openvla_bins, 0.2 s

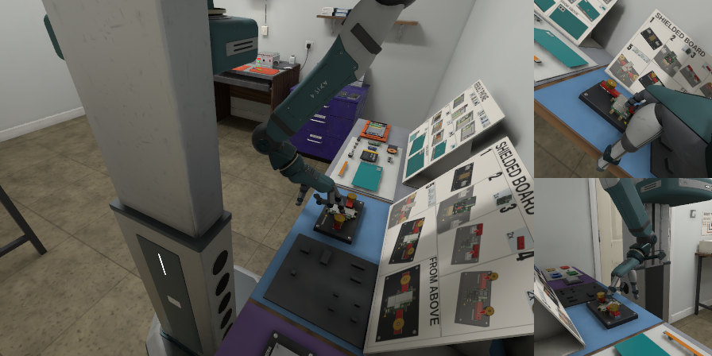R 142 76 688, 15 78 61, 91 14 -40, 72, tips 15 -12 123, 16 106 123, 6 43 75. Base. Camera 483, 4 -81 -58

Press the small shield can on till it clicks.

128 128 128 130 131 129 188 128 128 128 128 128 128 128 128 128 128 128 128
